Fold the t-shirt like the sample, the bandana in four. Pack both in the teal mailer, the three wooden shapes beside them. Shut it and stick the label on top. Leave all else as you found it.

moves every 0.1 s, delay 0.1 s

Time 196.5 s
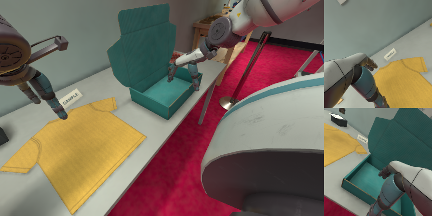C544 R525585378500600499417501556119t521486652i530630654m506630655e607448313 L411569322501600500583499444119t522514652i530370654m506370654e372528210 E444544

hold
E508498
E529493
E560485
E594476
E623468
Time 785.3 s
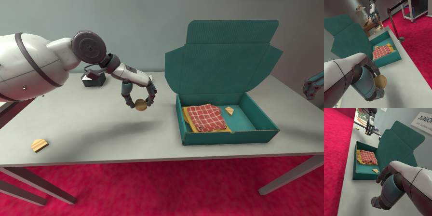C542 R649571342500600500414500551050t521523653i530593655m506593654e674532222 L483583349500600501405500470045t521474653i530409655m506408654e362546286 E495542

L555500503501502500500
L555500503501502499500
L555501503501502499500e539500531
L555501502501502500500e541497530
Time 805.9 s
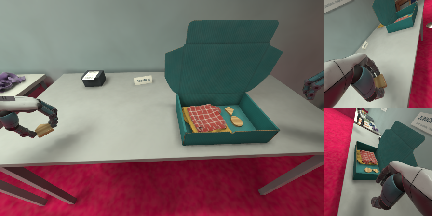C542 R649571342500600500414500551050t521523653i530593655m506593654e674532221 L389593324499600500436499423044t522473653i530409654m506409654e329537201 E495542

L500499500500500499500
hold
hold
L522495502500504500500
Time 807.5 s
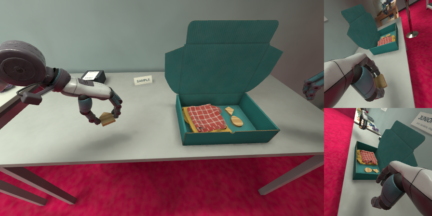C542 R649571342500600500414500551050t521523653i530593655m506593654e674532221 L454584330500600500416500445044t522473653i530409654m506409654e339541252 E495542

L554498504500507499500e526501549
L555500504500507500500e528502549
L555500504500506500500e530502548
L555500503500506499500e533502546
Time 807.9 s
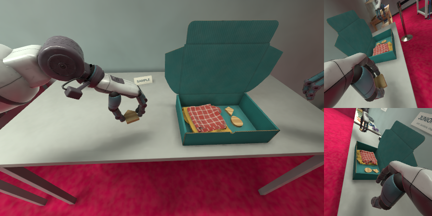C542 R649571342500600500414500551050t521523653i530593655m506593654e674532222 L476584332500600499411499454044t522473653i530409654m506409654e351541273 E495542

L554500503501506499500e533501542
L554500502501506499500e538500542
L554500502500506499500e539500540
L554500501500506499500
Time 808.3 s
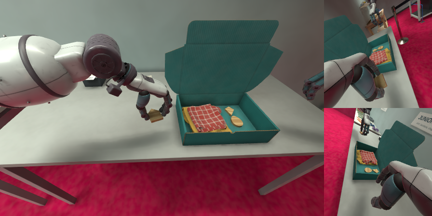C542 R649571342500600500414500551050t521523653i530593655m506593654e674532222 L499584333500600499408500462044t522473653i530409654m506409654e366541291 E495542

L554500502500505500500
L555501501500505500500
L555501501500506499500e547499532
L554501500501506499500e545498528
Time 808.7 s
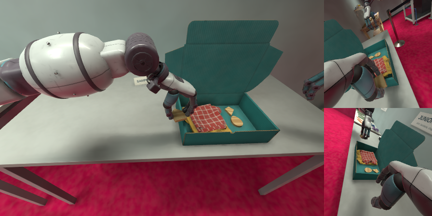C542 R649571342500600500414500551050t521523653i530593655m506593654e674532221 L522584333500600498405499469044t522473653i530409654m506409654e385542306 E495542

L554500501501506499500e547499526
L554500500500506499500e550501524
L554501500500506499500e550501521
L555501501500505499500e552501519
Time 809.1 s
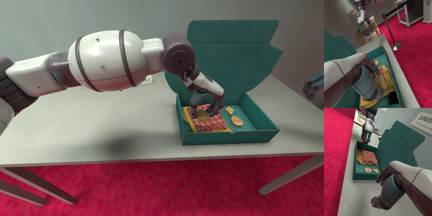C542 R649571342500600500414500551050t521523653i530593655m506593654e674532221 L544584334500600498403500478044t522473653i530409654m506409654e406541316 E495542

L555502501500505499500e550502516
L554503500500505499500e552503514
L554503500501504498500e551503511
L554505500501504498500e549506508
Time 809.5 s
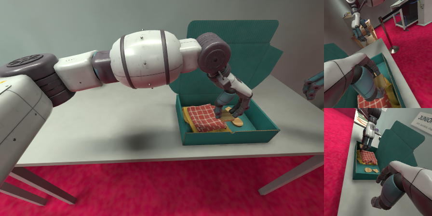C542 R649571342500600500414500551050t521523653i530593655m506593654e674532221 L564585334500600497401500484044t522473653i530409654m506409654e423541321 E495542

L553506501500503498500e551504506
L553510500500503498500
L550515501500504498500e547499502
L538528504500504498500e535499500
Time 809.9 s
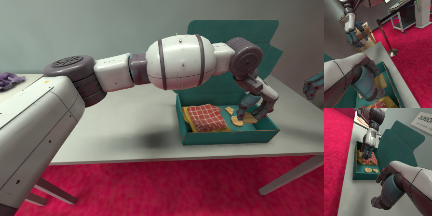C542 R649571342500600500414500551050t521523653i530593655m506593654e674532222 L587588333502600496401501489044t522473653i530409654m506409654e444543324 E495542

L524537508e523508499
L510538509501501498500
L502528508
L499515505
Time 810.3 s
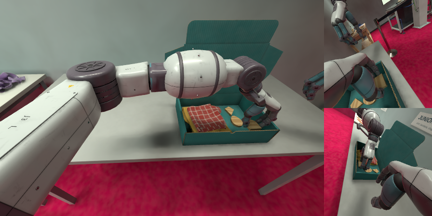C542 R649571342500600500414500551050t521523653i530593655m506593654e674532221 L596602336503600496400503492044t522473653i530409654m506409654e456547323 E495542

hold
hold
hold
L499504500
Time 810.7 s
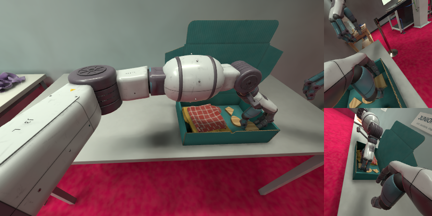C542 R649571342500600500414500551050t521523653i530593655m506593654e674532222 L596604337504600497400503492044t522473653i530409654m506409654e455549323 E495542

L499508500501501501500
L499512499
L499514499501501501500
L499517499
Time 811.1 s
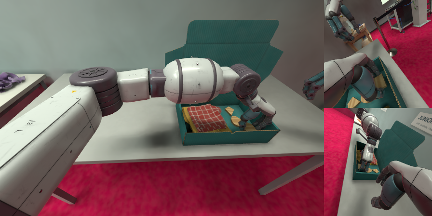C542 R649571342500600500414500551050t521523653i530593655m506593654e674532221 L595609336502600498400502493044t522473653i530409654m506409654e455552323 E495542

L500516500e500505499
L500512500
L500508500
hold
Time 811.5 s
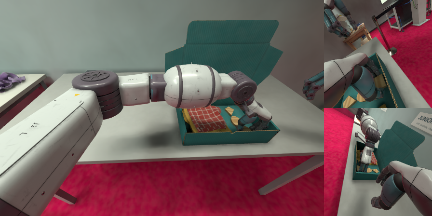C542 R649571342500600500414500551050t521523653i530593655m506593654e674532221 L595614336502600498400502494043t522472653i530410654m506409655e456554323 E495542

hold
Lt499498500m500503500
hold
hold
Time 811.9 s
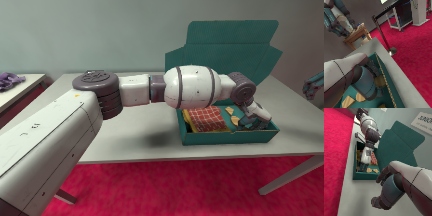C542 R649571342500600500414500551050t521523653i530593655m506593654e674532222 L595614336502600498400502494038t523469652i530413653m506410654e456554323 E495542

L500503500i500501501
L500505501
L500500500500500500500m500503499
Lt499497500i500502500m500504499
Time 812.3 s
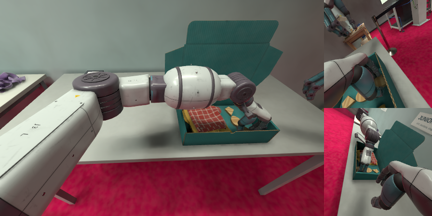C542 R649571342500600500414500551050t521523653i530593655m506593654e674532222 L596614336503600498400503494037t522469653i530414654m506411654e456554323 E495542

Lt500495499i500503499
Lt500494499i500503499m500504499
Lt500493499
Lt500494499m500505499
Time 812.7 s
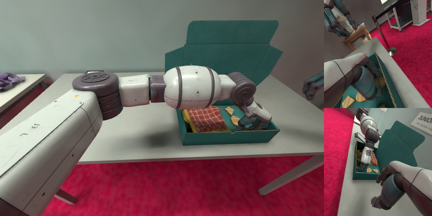C542 R649571342500600500414500551050t521523653i530593655m506593654e674532221 L595614336503600498400503494034t522468653i530416654m505411655e455554323 E495542

Lt500495499
L500501501t500498499m500502499
Lt500501500i500499500m500500499
Lm500499500
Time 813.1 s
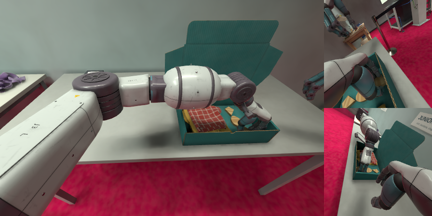C542 R649571342500600500414500551050t521523653i530593655m506593654e674532222 L595614336503600498400503494035t522469652i530417653m505411654e455554323 E495542

Lt500501500i500498500m500499500
Lt500501500i500498500m500498500
L500500500t500503500i500497500m500497500
Lt500507500i500493500m500494500
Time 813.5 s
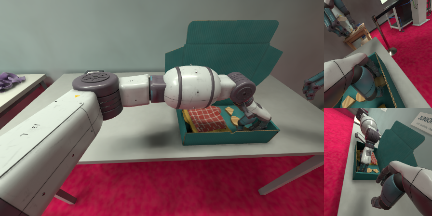C542 R649571342500600500414500551050t521523653i530593655m506593654e674532221 L595614337503600498400503494037t522470653i530415653m505409654e455554323 E495542

Lt500509500i500490501m500494500
Li500491501m500496500
L500500500t500505501i500495501
hold
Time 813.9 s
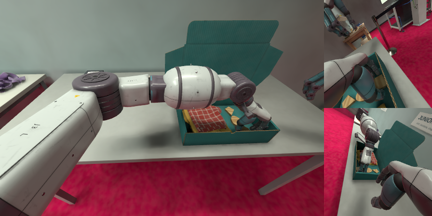C542 R649571342500600500414500551050t521523653i530593655m506593654e674532221 L595614336503600498400502494055t522480653i530404654m505404654e455554323 E495542

Lm501500500
L500497500
L500493500
L500486500
L499479499
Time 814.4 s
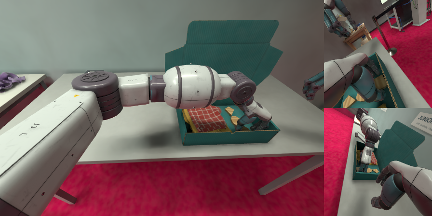C542 R649571342500600500414500551050t521523653i530593655m506593654e674532221 L595612336503600498400502494056t522480654i530404655m506404654e455553323 E495542

L498474500
L498474500e499483502
L496471501500500501500e497479502
L493463502500498501500e494476502
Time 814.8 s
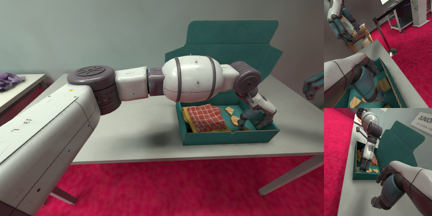C542 R649571342500600500414500551050t521523653i530593655m506593654e674532221 L594602336502600498400502494056t522480654i530404655m506404654e454546324 E495542

L486460502500495501500e485475501
L478464502500492501500e479473501
L470470503500491501500
L464475503500491501500
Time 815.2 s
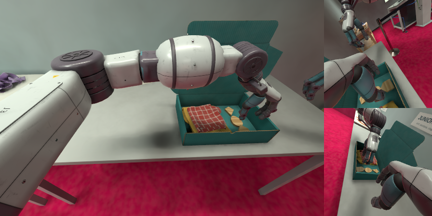C542 R649571342500600500414500551050t521523653i530593655m506593654e674532222 L588587337501600499401501485056t522480654i530404655m506404654e446536324 E495542

L461479503500491501500
L459485502500492501500e461484495
L458489502500493501500e461487494
L458491503500494501500e462490493
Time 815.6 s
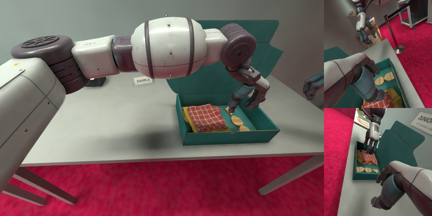C542 R649572342500600500414500551050t521523653i530593655m506593654e674532221 L571579339501600500404501473056t522480654i530404655m506404654e429530322 E495542

L464497502500495501500e466495493
L473497502500496501500e476495494
L485500501
L495500500
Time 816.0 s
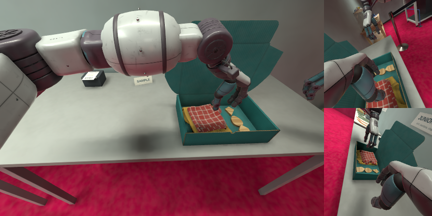C542 R649571342500600500414500551050t521523653i530593655m506593654e674532221 L558578339500600500406500467056t522480654i530404655m506404654e419529320 E495542

hold
hold
L507500500500501500500t500498500i500501500m500501500
L514500500500502500500t500496500i500502500
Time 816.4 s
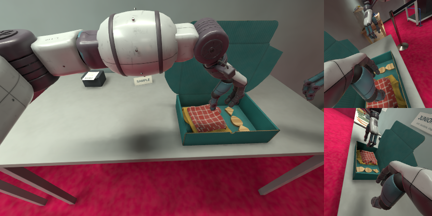C542 R649571342500600500414500551050t521523653i530593655m506593654e674532221 L557578340500600500406500467056t522480654i530404655m506404654e419529320 E495542

L523502500500504500500t500487498i500508499m500504499
L528504499500505500500t500497500i500503500m500503500
L531506499500506500500t500497500i500504500m500505500e529505506
L530507499500506499500t500499501i500503501m500505501e529505505
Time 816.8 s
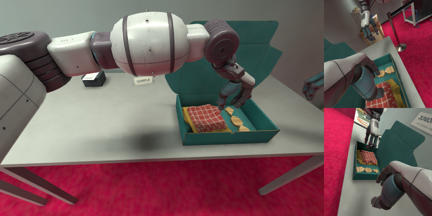C542 R649571342500600500414500551050t521523653i530593655m506593654e674532221 L567579339500600500404499472044t522473653i530409654m506407654e430530322 E495542

L529509499501506499500t500497500i500504500e527507504
L528510500501506499500t500496500i500505500m500505500e526509503
L528515499500507499500t500495500i500506500m499506500e527513503
L527516500500507499500t500494500i500506500m499507500
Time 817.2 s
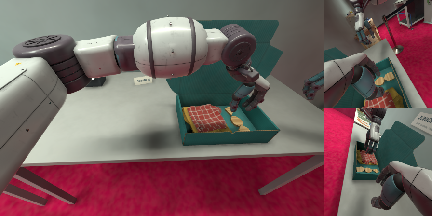C542 R649571342500600500414500551050t521523653i530593655m506593654e674532222 L578582339500600500402500480038t522471653i530413655m506412655e439532323 E495542

L525518499501507499500t500492500i500505500m500508500
L524519499501507499500t499495500i500506500
L521522499500505499500t499496500i500505500m500506500
L518525499t500496500i500505500m500505500
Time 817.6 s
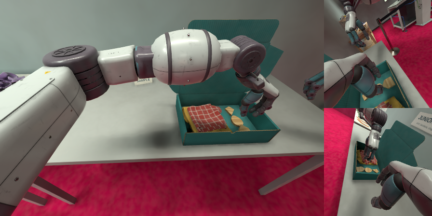C542 R649571342500600500414500551050t521523653i530593655m506593654e674532221 L590589338501600500400501492021t522463653i530421655m506422655e451540324 E495542

L514527500t500495500i500506500m500505500e514511499
L511528500t500495500i500505500m500506500e511510499
L506529500t500495500i500505500e507515499
L503530499t500495499i500504499m500502499e501519498
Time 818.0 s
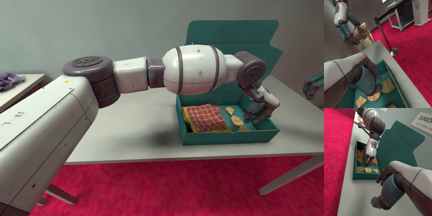C542 R649571342500600500414500551050t521523653i530593655m506593654e674532221 L595601338501600500400501492009t521458653i530427655m506428655e456546323 E495542

L500524501t501488496i500508497m500504498e501512499
L500517500t500499500i500501500m500501500e500508499
L500508500m500500501e501504500
Le501502500
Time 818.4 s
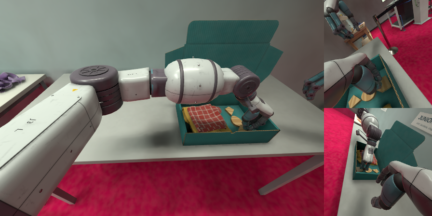C542 R649571342500600500414500551050t521523653i530593655m506593654e674532221 L595610338501600500400501492000t522451652i530432654m506431654e456550323 E495542

L500500500m500499500
hold
hold
L500502500
L500503500
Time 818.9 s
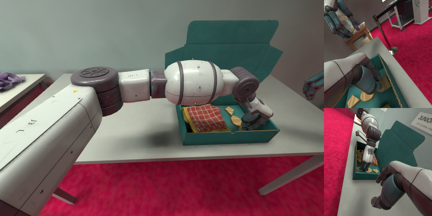C542 R649571342500600500414500551050t521523653i530593655m506593654e674532221 L596611338502600500400502492004t522454653i530430655m506430654e456551323 E495542

L500504500
L500504500
L500504500
L500504500
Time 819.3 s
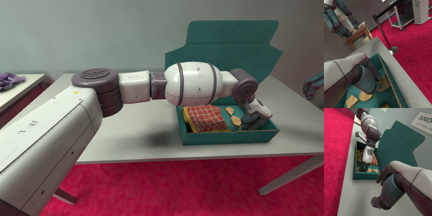C542 R649571342500600500414500551050t521523653i530593655m506593654e674532221 L596612338502600500400502492004t522454653i530430655m506430654e456552323 E495542

L500500500
hold
Lm500499501
hold
